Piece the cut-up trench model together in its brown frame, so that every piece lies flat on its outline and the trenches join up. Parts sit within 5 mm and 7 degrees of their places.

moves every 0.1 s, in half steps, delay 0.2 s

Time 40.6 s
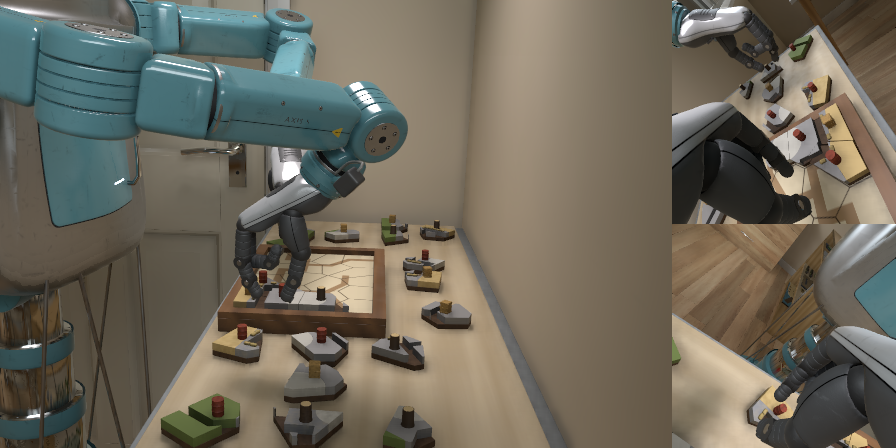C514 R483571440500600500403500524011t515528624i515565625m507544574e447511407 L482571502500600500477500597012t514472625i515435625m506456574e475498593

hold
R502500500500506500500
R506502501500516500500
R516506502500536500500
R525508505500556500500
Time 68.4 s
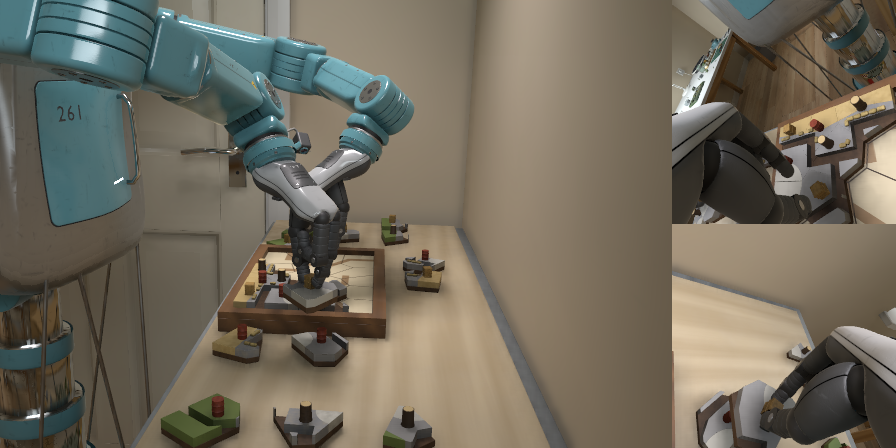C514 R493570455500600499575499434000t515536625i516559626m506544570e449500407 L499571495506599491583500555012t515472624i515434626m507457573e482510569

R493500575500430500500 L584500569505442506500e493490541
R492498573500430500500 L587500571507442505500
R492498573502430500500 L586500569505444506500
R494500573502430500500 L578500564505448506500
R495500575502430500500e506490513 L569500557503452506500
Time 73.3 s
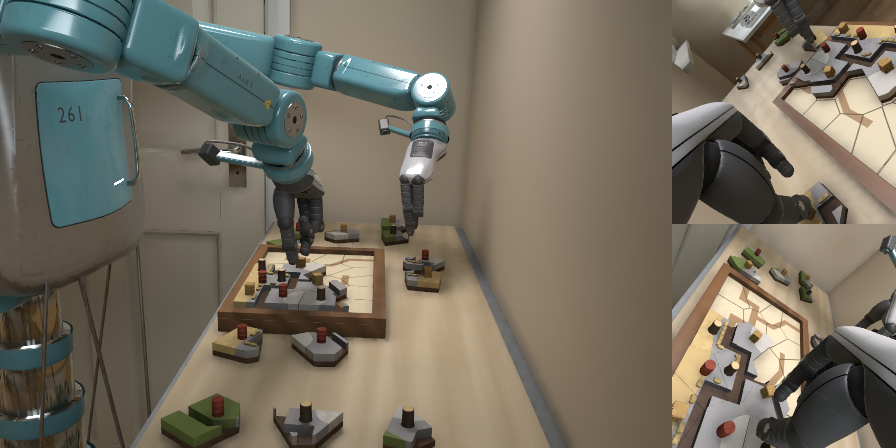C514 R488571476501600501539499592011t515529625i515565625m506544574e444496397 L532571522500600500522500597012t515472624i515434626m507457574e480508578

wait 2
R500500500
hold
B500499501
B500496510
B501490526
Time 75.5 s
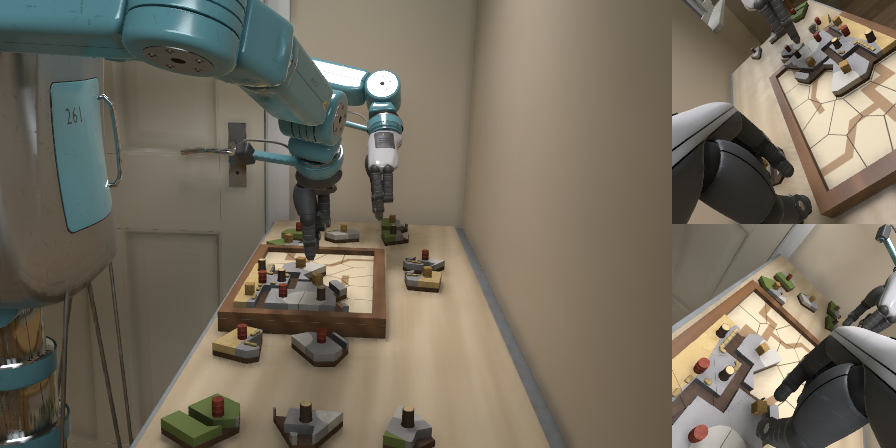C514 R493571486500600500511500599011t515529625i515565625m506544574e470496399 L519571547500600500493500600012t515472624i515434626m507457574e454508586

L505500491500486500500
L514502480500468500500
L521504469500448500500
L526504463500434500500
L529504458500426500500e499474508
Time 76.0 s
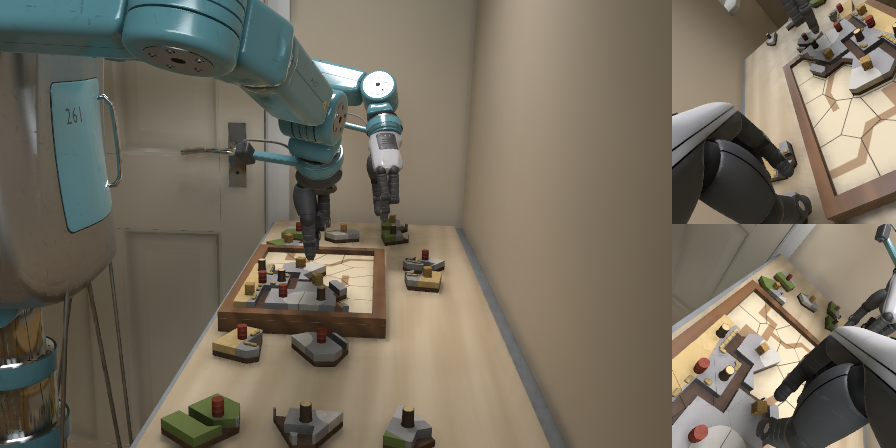C514 R493571486500600500511500599011t515529625i515565625m506544574e470496399 L522571544500600501471499596012t515472624i515434626m507457574e452508588

L527504459498428498500e508464499
L526502461498434498500
L524502463498438500500
L522502463500440500500e524472467
L522504463500440500500e520502467
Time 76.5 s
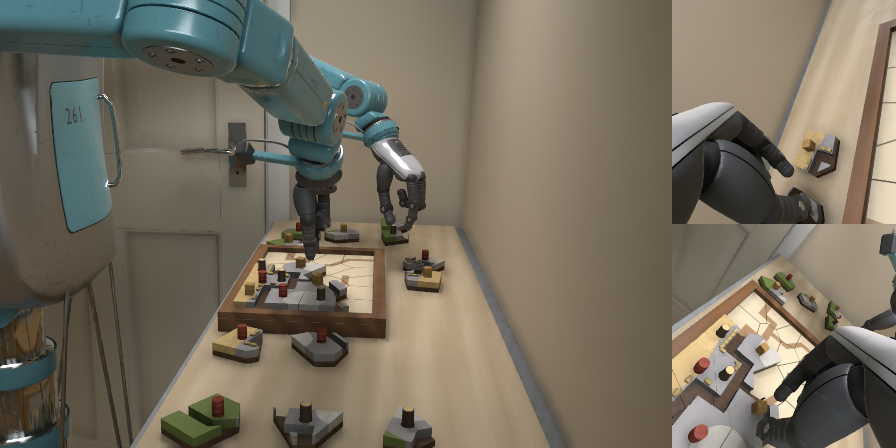C514 R493571486500600500511500599011t515529625i515565625m506544574e470496399 L529572533500600500421500561012t515472624i515434626m507457574e455499586

L526504461500432500500e522524459
L532506460500424498500e529526440
L532518460500426498500e532524426
L528532463500436498500e529530420
L517536476500454500500e519528435
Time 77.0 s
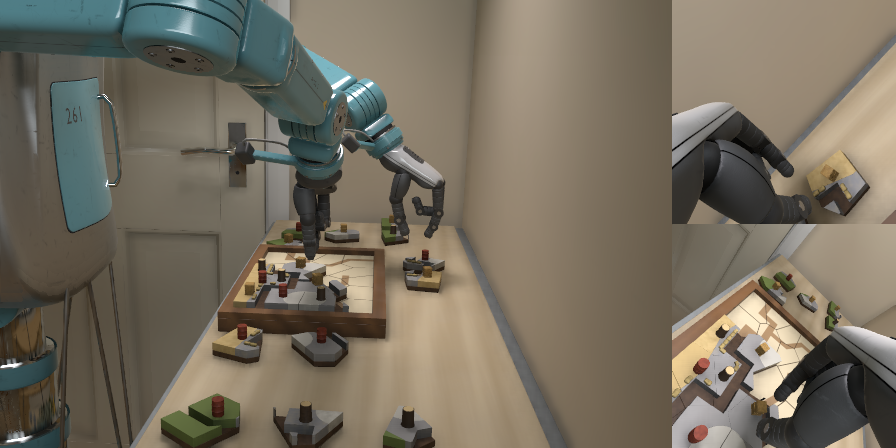C514 R493571486500600500511500599011t515529625i515565625m506544574e470496399 L536575523500600500400500504012t515472624i515434626m507457574e462503573

L509528487500474500500
L504516496
hold
hold
hold
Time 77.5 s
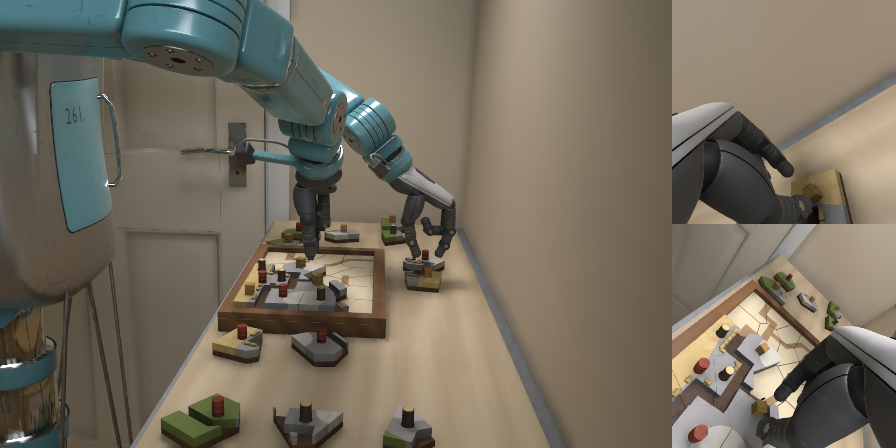C514 R493571486500600500511500599011t515529625i515565625m506544574e470496399 L538581519500600500402500481012t515472624i515434626m507457574e464508563

L500504500
L500510500t500498500i500504499
L500522500t500495500i501507500
L500530500502498498500i501506500
L500530500t500496500i501505500
L500522500t500496500i501506500
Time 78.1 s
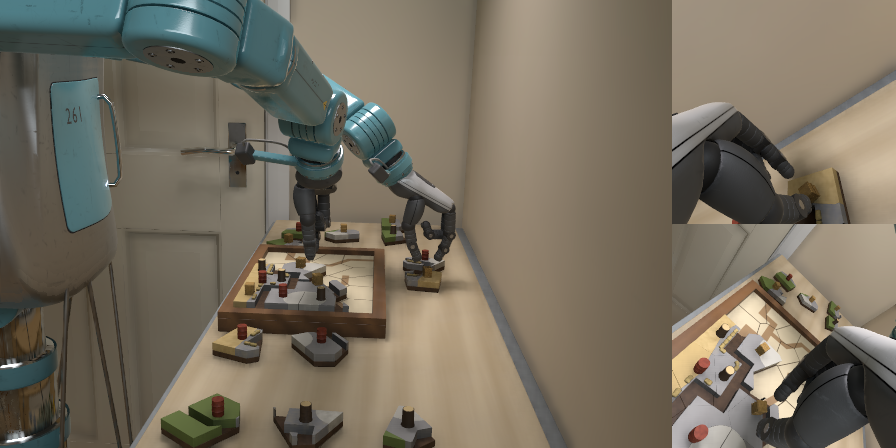C514 R493571486500600500511500599011t515529625i515565625m506544574e470496399 L538584519500600500402500482007t515470624i515438626m507457574e464510561

L500512500
Lt500499500i500501500
Lt500498499i500504498m500500499
Lm500500498
L500500500t500496499i500505498m500500497
L500496500m500500497
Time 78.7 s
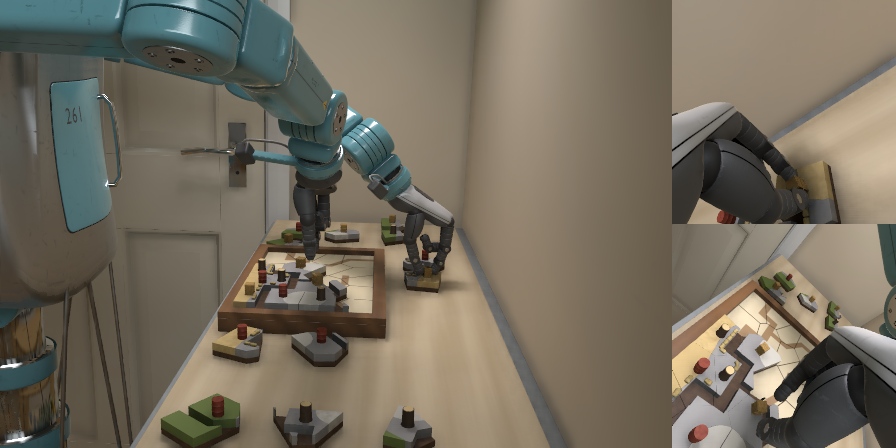C514 R493571486500600500511500599011t515529625i515565625m506544574e470496399 L538588519501600500402501481002t515467624i516443625m507456573e464512561

L500480500
L500462500m500500498
L500446500
L500442500e504462514
L500456500
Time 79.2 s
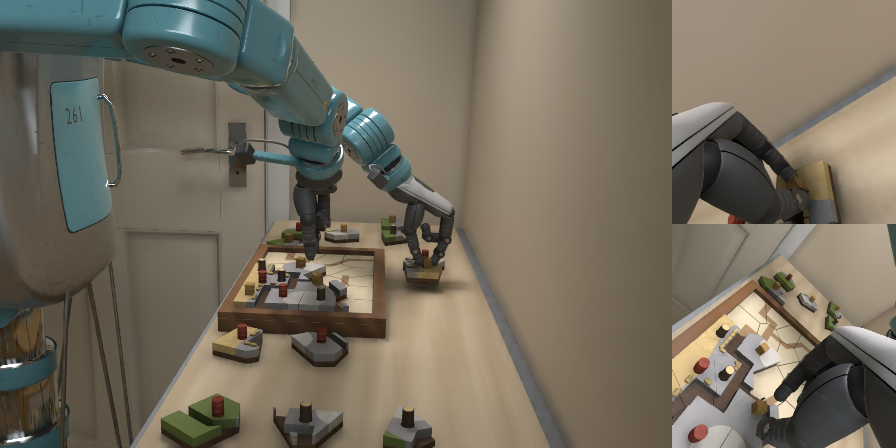C514 R493571486500600500511500599011t515529625i515565625m506544574e470496399 L538581519501600501402501481002t515467624i516443625m507456570e464509563

L500476500
L500490500
hold
hold
hold
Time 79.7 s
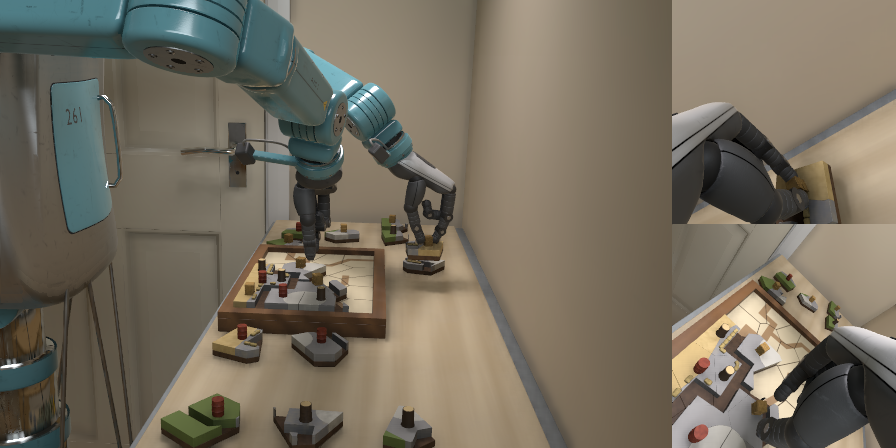C514 R493571486500600500511500599011t515529625i515565625m506544574e470496399 L538574519501600500402501481002t515467624i516443625m507456569e464504564

R501500492 L496490500500506500500
R502502480 L490480501500514500500
R506504451500498500500 L478476503500530502500
R509508424 L464478504500548502500
R513510404500496500500 L454486505500562500500e474480567
R514512396 L450494504500568500500e471482562
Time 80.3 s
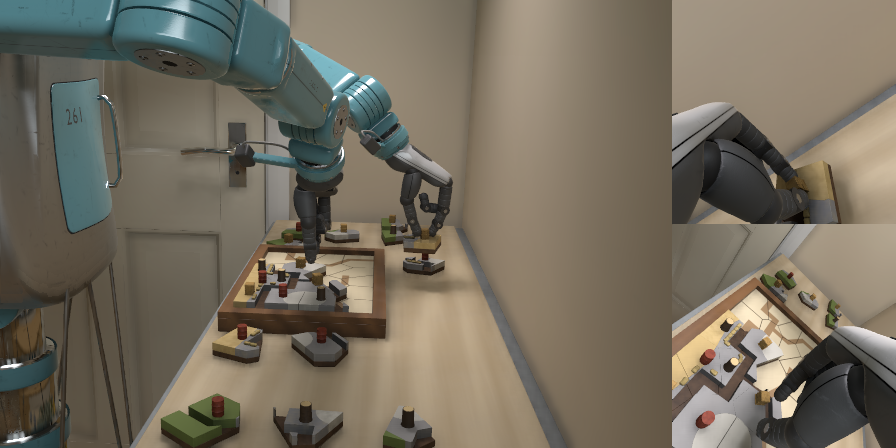C514 R494571479500600500511500599011t515529625i515565625m506544574e467498391 L535571519500600501400500497002t515467624i516443625m507456569e462501572

R513526400500496500500 L448500504500570502500e474488551
R512540414 L448500504500570502500e477490543
R509542441 L448502506500570502500
R507530469 L448502506500570502500
R501516490 L448500506500570502500
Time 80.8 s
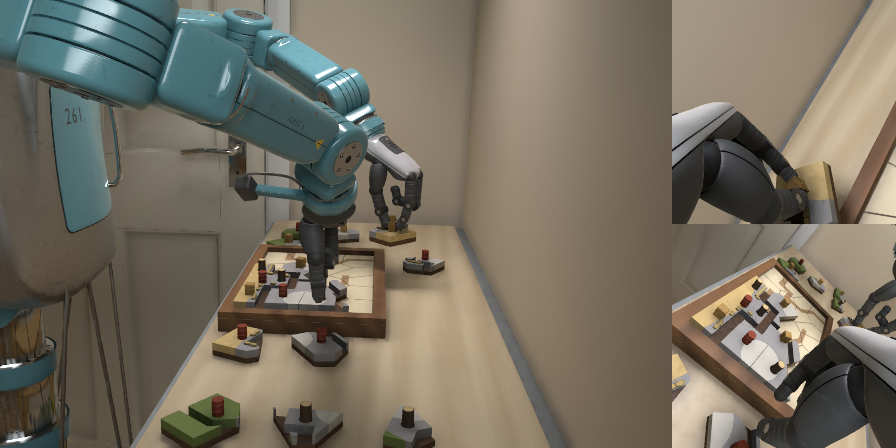C514 R497578454500600500508500600011t515529625i515565625m506544574e457504377 L522569520500600501417500556002t515467624i516443625m507456569e455498586

L448500504500570502500
L448502504500570502500
L448502506500572502500
L448500506500572500500
L448500504500570500500e502512496
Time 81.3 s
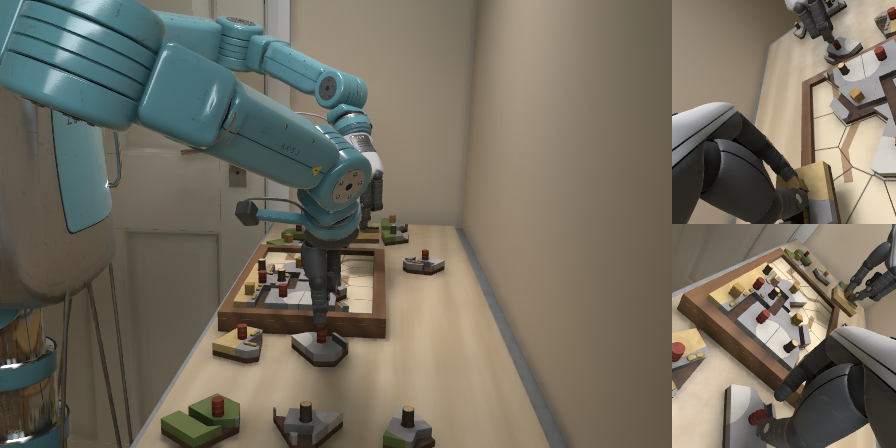C514 R497581452500600500508500600011t515529625i515565625m506544574e456505376 L508570522501600502467499594002t515467624i516443625m507456569e451503591

L448502504502570500500e505504491
L448500504502572500500e509504487
L448500504502572500500e510506485
L448500506502570500500e510504485
L448500506502570500500e510504485
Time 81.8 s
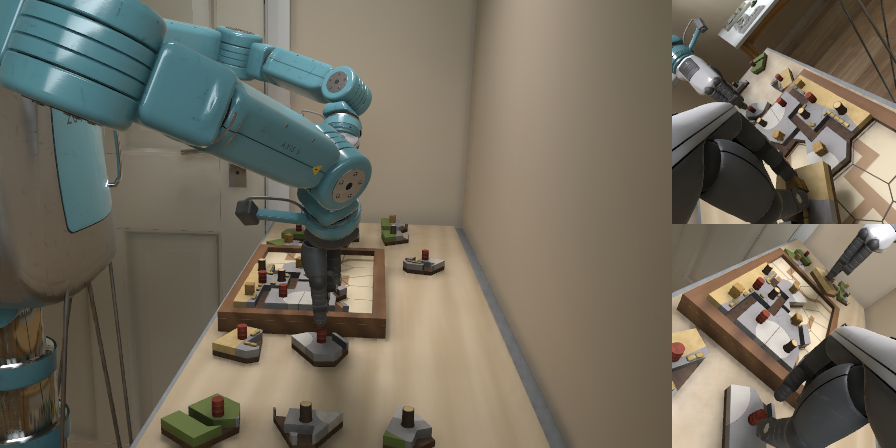C514 R497581452500600500508500600011t515529625i515565625m506544574e456505377 L494569523502600501531498595002t515467624i516443625m507456569e452506589

L448500504500570500500e514498482
L448502504500568500500
L452504505502564500500
L462518504502552500500
L474532503500536500500
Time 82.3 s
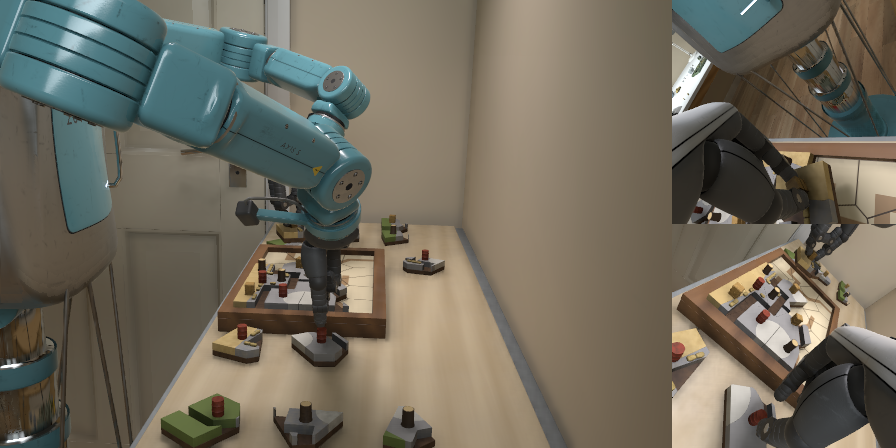C514 R497581452500600500508500600011t515529625i515565625m506544574e457505376 L480570525504600500582497558002t515467624i516443625m507456569e454506585

L486534502500520500500
L494526501
L500514500
hold
hold
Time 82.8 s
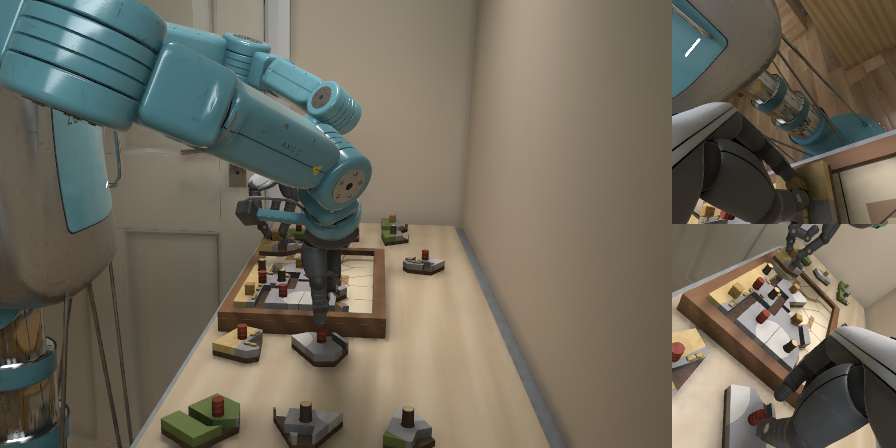C514 R497581452500600500508500600011t515529625i515565625m506544574e456505376 L475576525504600499593497537002t515467624i516443625m507456569e455510583

hold
R500504500 L500504500
R502510500t500504500i500498500 L500508500
R502520500t500506500i500496500 L500518500
R500528500500498500500 L500524500
R500528502t500505500i501496500 L500522498e503502494
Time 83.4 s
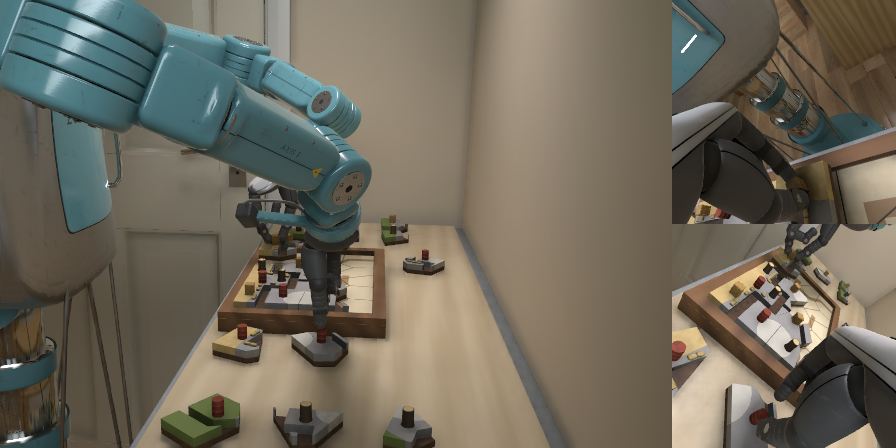C514 R497583452500600500508500600009t515530625i515565625m506544574e457507377 L475578525504600499593497537002t515467624i516443625m507456569e455511583

R500522502t500505500i501496500 L498516498e503502494
R500512500t500505500i501496500 L498508496
Rt500501500i499500500 L497504492
Rt500503499i500497499m500500498 L497500490
Rt500503498m500500497 L495500493
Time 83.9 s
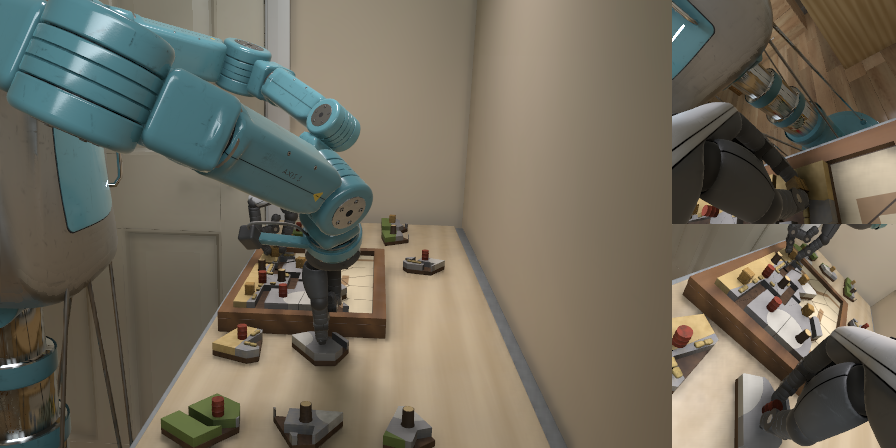C514 R497588452500600500507500600001t515536625i516560626m506544574e457509378 L475583525504600499593497537002t515467624i516443625m507456569e455512582

Rt501505498i501495499
R500496500m500500497
R500480500
R502462500t500505499m500500498e501472494
R500448500
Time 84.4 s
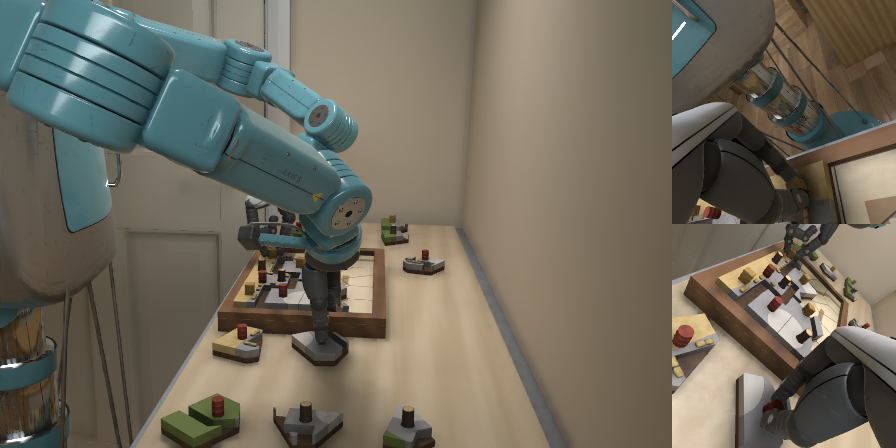C514 R497587452500600500507500600001t515536624i516560626m506544571e457508378 L474583523504600499593497537002t515467624i516443625m507456569e456512581

R500444500
R500456500500500502500
R500474500
R500488500
R500496500
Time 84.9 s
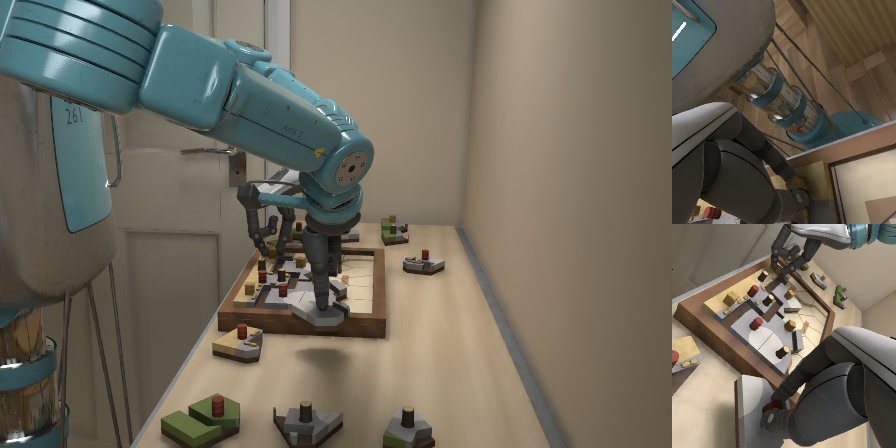C514 R497575452500600500507500600000t515536625i516560626m507544570e456502376 L474583523504600499593497537002t515467624i516443625m507456569e456512581

hold
hold
R501490508500506500500 L500502500t500498500i500502500
R500482520500514500500 Lt500501500i500501500
R501478546500528500500 Li500499500
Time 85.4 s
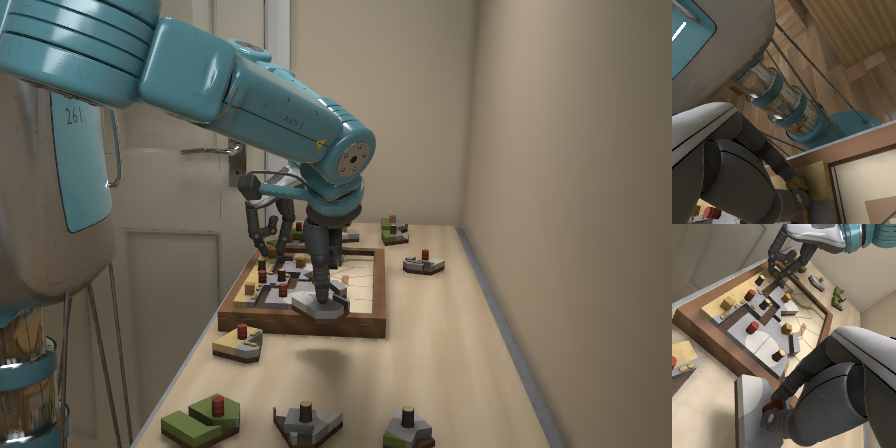C514 R497574452499600500508500600000t515536625i516560626m507544570e456501376 L474583523504600499593497537002t515467624i516443625m507456569e456512581

R502480568500542500500 Lt500502500i500498500
R501486578502548500500 L500496500t500502500i500497500
R499494579504548500500e529494545 L500486500t500503500i499497500
R499498577504546500500e525532543 L500478500t500504500i499494500m500500502
R502500584502554500500e529552557 L500468500t500502500i499494500
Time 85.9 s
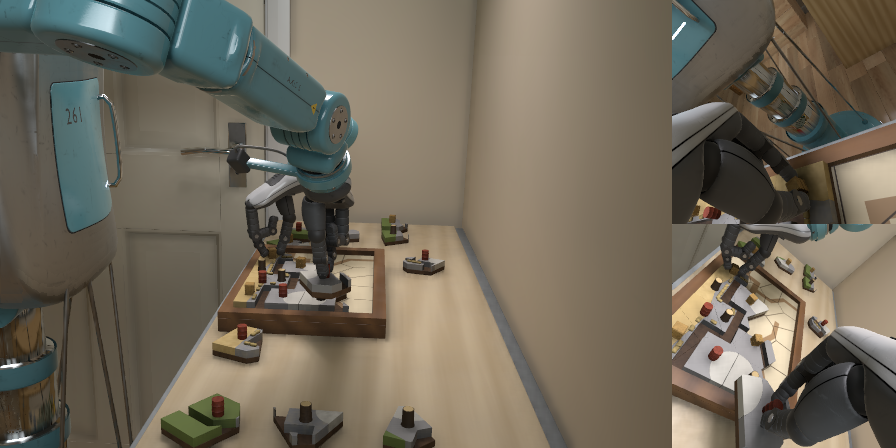C514 R498570467500600500539500592000t515536625i516560626m507544570e463495384 L474582523504600499593497537006t515469625i516441626m507456569e456512582

R503500600502564498500 L500458502500498502500
R505498610504570498500 L503466522500494502500m500500502
R505500610504572498500 L505486544500486502500m499500502
R503512592504560496500 L508498572500476502500e464490552
R500528568502544496500 L509500596500470502500m500500502e451488564
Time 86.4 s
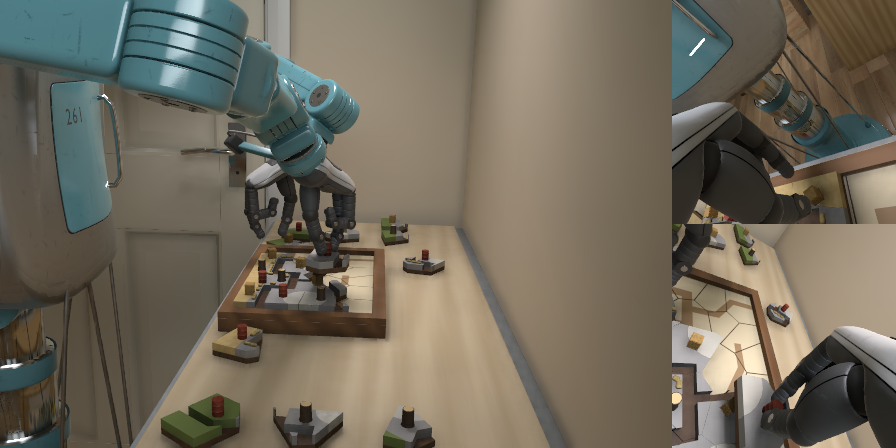C514 R498570492501600502581498559000t515536625i516560626m507544570e471508408 L475574526503600500592497540011t515472625i515435625m507456572e453508586

R500534538502526498500 L510500608500466502500e445490565
R500530516 L511500610500464502500m500500501e442494559
R500518502500502500500 L510512606500466502500e449498546
L509526598500470502500e459504533
L506534572500478502500e478512517
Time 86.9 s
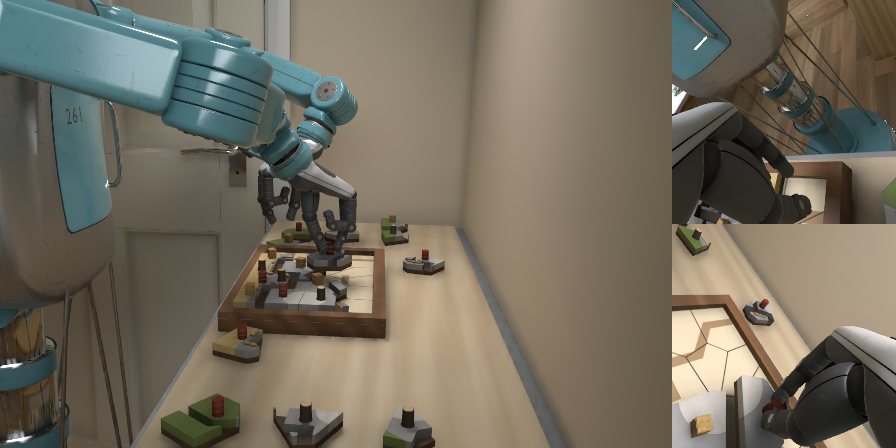C514 R499576505504600503594496535000t515536625i516560626m507544570e471515423 L477574552501600500576499565011t515472625i515435626m506456574e440506602

L505532542500486502500e487510508
L502520518
L501510506
L500502500
hold
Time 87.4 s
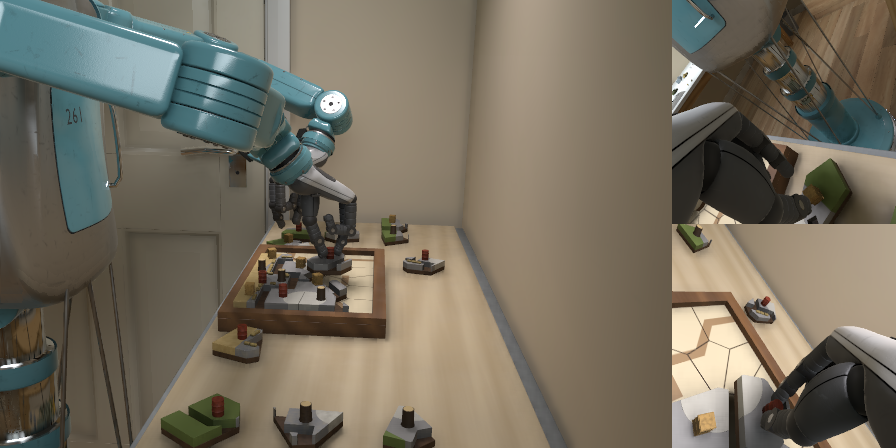C514 R499577505503600503594496534000t515536625i516560626m507544570e471515422 L478581566500600500566501575011t515472625i515435626m506456574e436508604

hold
hold
R500504500 L500504500
R500510500 L500510500t500496500i500503500
R500518500 L500522500t500494500i500506500
R500524500500502498500 L502530498
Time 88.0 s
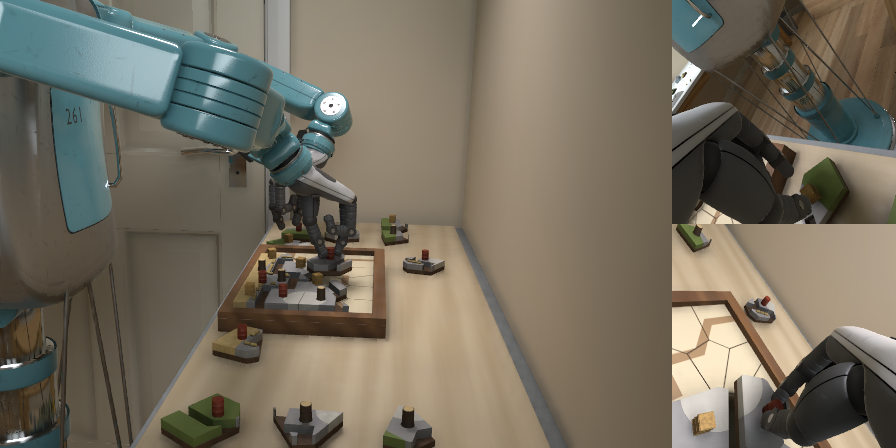C514 R499578505503600503594496534000t515536625i516560626m507544570e471516422 L478582566500600500566500575011t515471625i515435626m506456574e437509604

R500522500 L500528498500500498500t500495500i501506500
R500516500e498502504 L500520500t500495500i501506500
R498510500 L500512502t500495500i501506500
R494504499 L500506500t501497499i501504499
R492502497 Lm500500498
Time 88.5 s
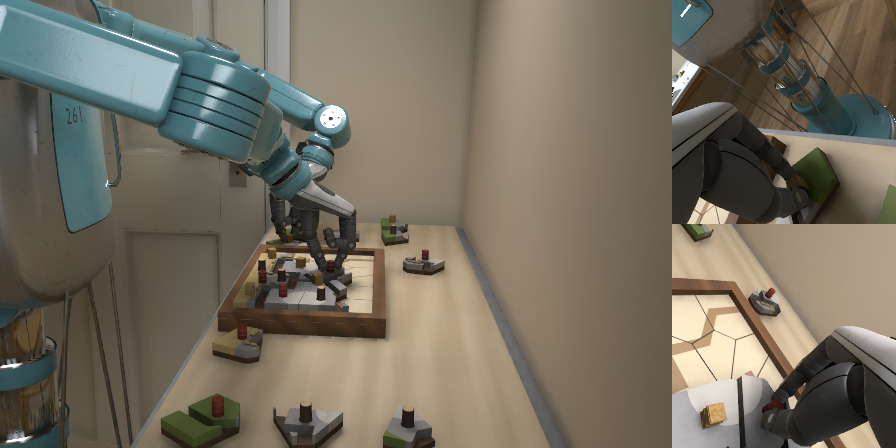C514 R499582505504600503594495534000t515536625i516560626m507544570e471518423 L479588566500600500566500575001t515465625i516441627m506456574e437511603

R494500497 Lm500500497
L500500500
R500500498 L500496500m500500497
L500480502
L500462500
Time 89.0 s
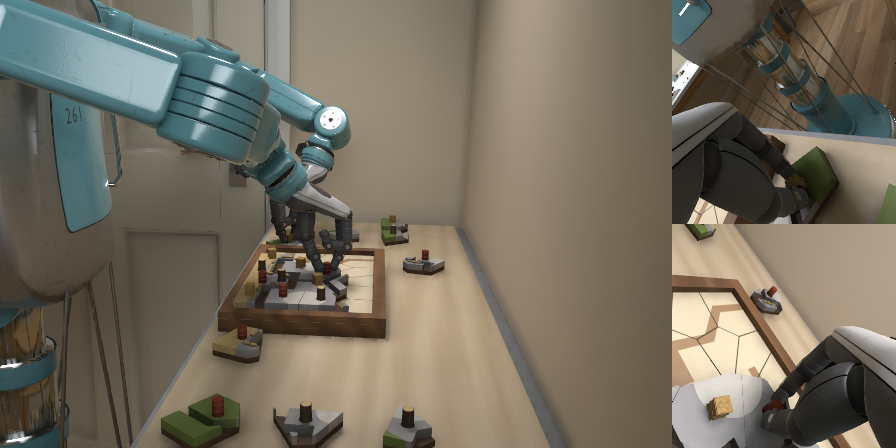C514 R497583504504600503594495534000t515536625i516560626m507544570e470518423 L479588566500600500566500575002t515466625i516442626m506456571e437511603

L500448500
L500444500
L500456500
L500474500
hold
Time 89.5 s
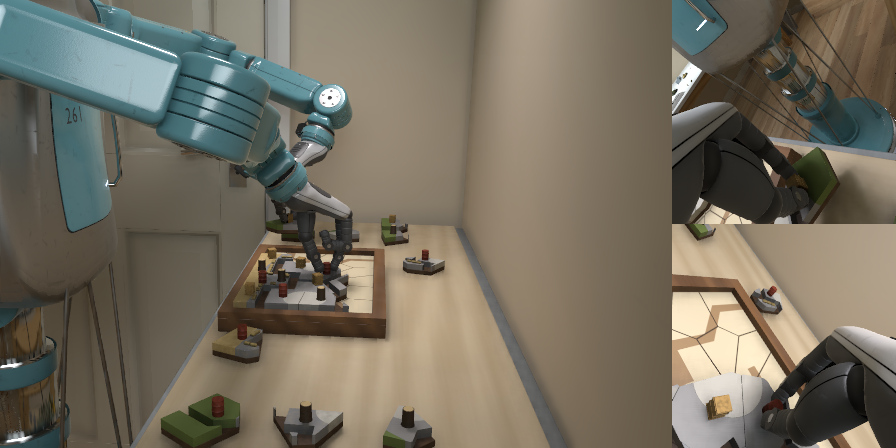C514 R497583504504600503594495534000t515537625i516560626m507544570e470518423 L479576566501600500566500575002t515466625i516442626m506456570e435507605

L500496500
hold
hold
R498502500t501503499i500497499 L502492498500494500500
Rt500501500i500499500 L503482494500486500500
R500502500t500499500i500501500 L509476487500470500500e487484512
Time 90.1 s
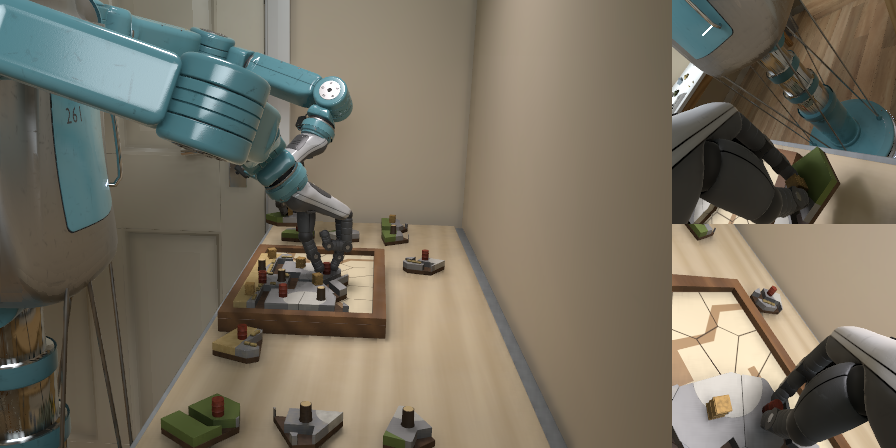C514 R497583504504600503594495534000t515537625i516560626m507544570e470518423 L479574566500600500566500576002t515466625i516442626m506456570e435506606

R500500500t500498500i500501500 L512478483500452500500e483486514
R500490500t500498500i500502500 L516488478500440500500e476492517
R500476500t500497500i500503500 L517496474498434500500e472498517
R500462500t500493500i500506500m500500501 L517500472498432500500e470498518
R498452496500498500500i499503500m500500502 L517500472500430500500e468494518
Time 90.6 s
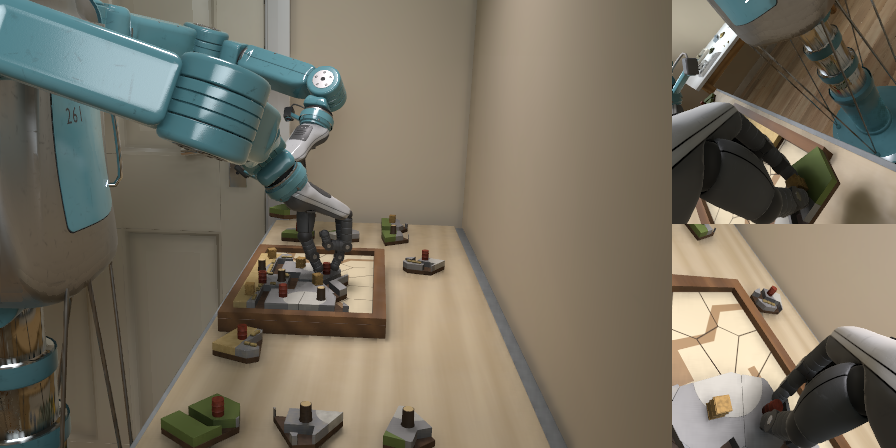C514 R497582504504600503594495534003t515535625i516562626m507544570e471517422 L482570561500600500532499595002t515466625i516442626m506456570e429503609

R490466481500492502500m500499503 L517498472500430500500e472492515
R484486462498484502500m500500503 L517498472498430500500e475492513
R470498435498474502500 L517500474500430500500e481488510
R460500416498464500500m500500502 L517500474500430498500
R457500406498460500500 L517498472500434498500
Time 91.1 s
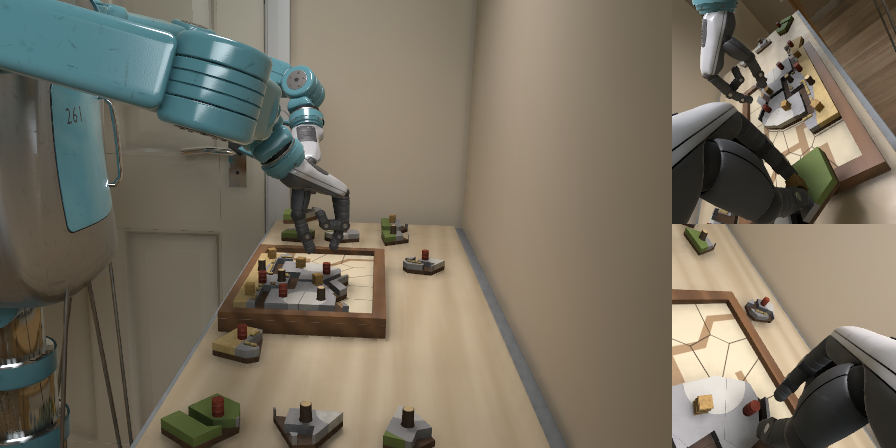C514 R494574499503600503591496542011t515528625i515566626m507543573e471512412 L486570554500600500469499595002t515466625i516442626m506456570e423501613

R455500408498462502500e465472391 L515500472498436500500
R455500407496460504500e458464394 L517500474498434500500e509516495
R455502405496458504500e448460397 L517500474500430500500
R453506403496458502500e438464400 L519500474500428498500
R455512405496460502500e436464413 L521496471500428498500
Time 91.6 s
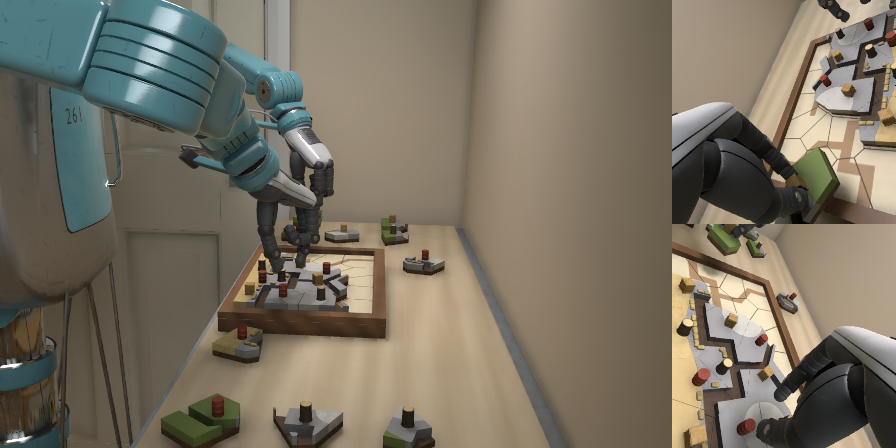C514 R482574474501600501570498571011t515528625i515565626m507543574e461505382 L490570547499600500420499560002t515466625i516442626m506456570e425503612

R463526422498466502500e447478440 L521498471500430498500
R474540445498476502500e463494462 L521498473500430498500
R486534467498486500500e482502484 L519500474500430498500
R494518487 L519500474500430498500
L519500472500430500500
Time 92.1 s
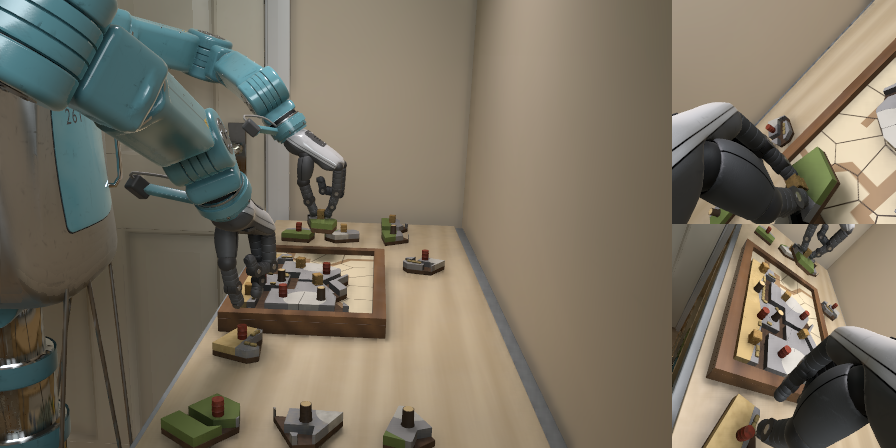C514 R472580454500600500546500589011t515528625i515565626m507543574e449501368 L495570539500600500400500500002t515466625i516442626m506456570e439509602

L517502474500430500500e564520424
L517500474500430500500e559516421
L517500474502430500500e553518417
L517500472502430500500e547512414
L517500472500430500500e545492414
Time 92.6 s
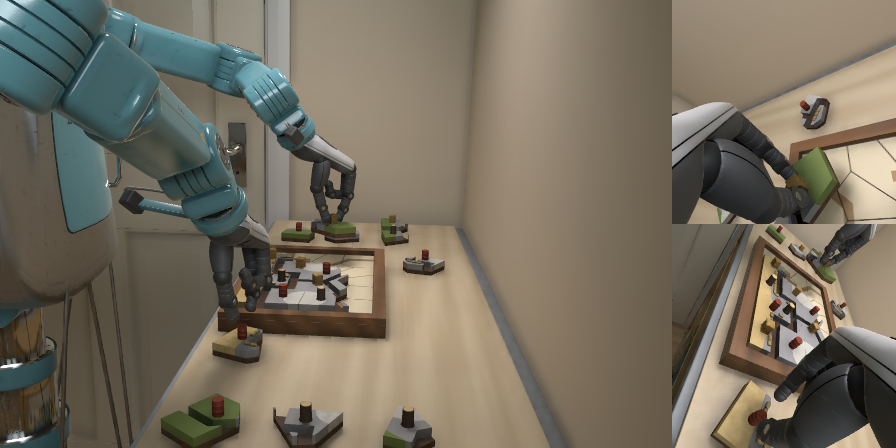C514 R472581453500600500545500589011t515528625i515565626m507543574e448501368 L500570532500600500420500440002t515466625i516442626m506456570e454515582

L517500472500430500500e543474417
L519500474502432500500e539468415
L519500474502432500500e531468416
L517502474500434500500e523470419
L514514478500446500500e514482430
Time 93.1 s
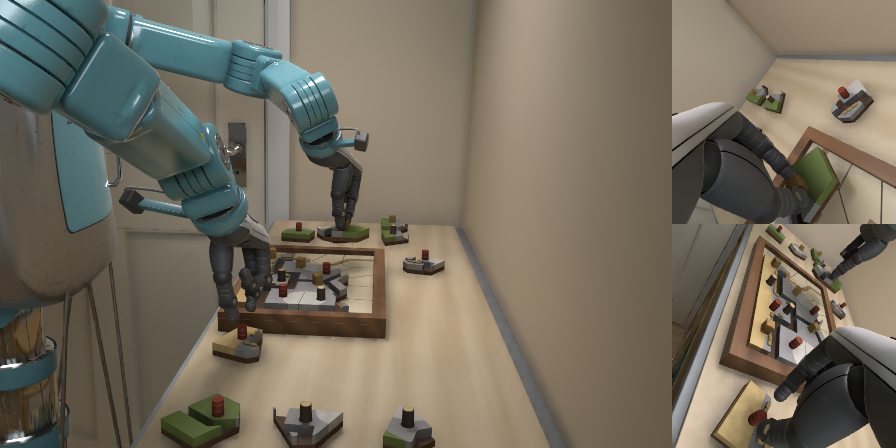C514 R472581453500600500545500589011t515528625i515565626m507543574e449501368 L505570525500600501472501404002t515466625i516442626m506456570e465510560

L510530485500462498500e506498447
L507532493500478498500e502508466
L504526498
R500500500 L500516500
L500506500500500500500
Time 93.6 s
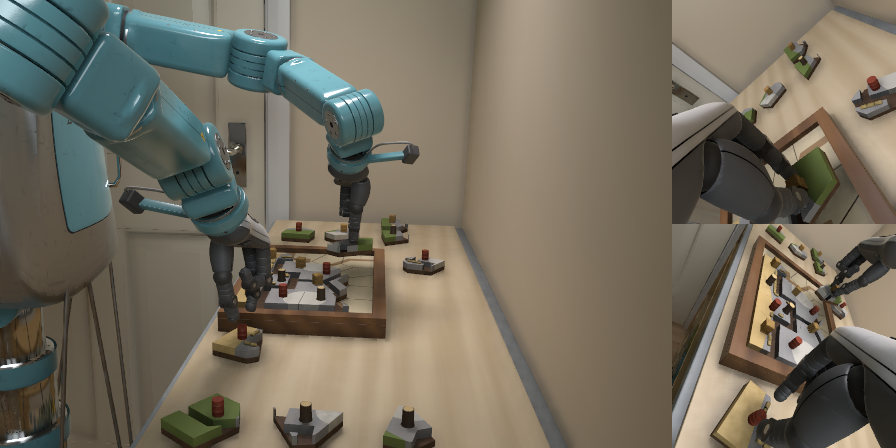C514 R472581453500600500545500589011t515528625i515565626m507543574e449501368 L508576520500600501510501400002t515466625i516442626m506456570e466509547

hold
L500500500
hold
R500504500 L500504500
R500508500t500502500i500496500 L500508500
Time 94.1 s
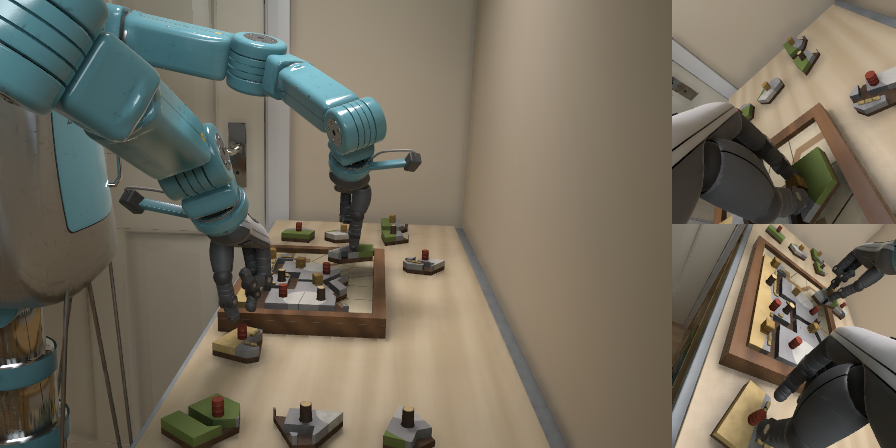C514 R472581453500600500545500589011t515528625i515565626m507543574e449501368 L508577520500600501510501400002t515466625i516442626m506456570e466509547

R500518500t500506500i501493500 L500514500
R502528500500500502500i501493500 L500522500
R502530500t500506500i501492500 L500522500502500500500
R500524500t500505500i501493500 L500518500
R498514498t500501499i500496499 L500510496
